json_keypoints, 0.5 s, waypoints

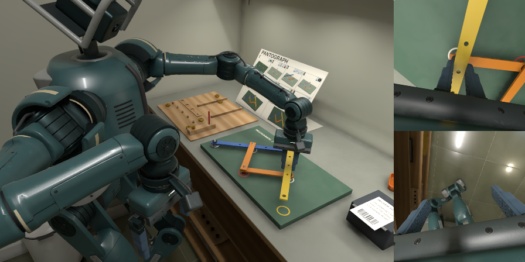R 311 -313 231, -1 0 -100, -38 -92 0, 110. L 577 137 77, 0 0 -100, -99 12 0, 21. Base. Camera 466 -663 676, -20 83 -52, 97 22 -3
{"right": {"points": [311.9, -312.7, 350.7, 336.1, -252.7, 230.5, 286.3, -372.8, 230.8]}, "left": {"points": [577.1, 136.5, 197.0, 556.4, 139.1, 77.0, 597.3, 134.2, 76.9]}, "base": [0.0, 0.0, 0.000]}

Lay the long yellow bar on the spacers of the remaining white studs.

{"right": {"points": [311.7, -312.5, 350.8, 336.0, -252.4, 230.6, 286.1, -372.5, 230.9]}, "left": {"points": [582.0, 129.1, 190.8, 572.3, 130.3, 70.8, 592.5, 127.7, 70.9]}, "base": [0.0, -0.1, 0.000]}
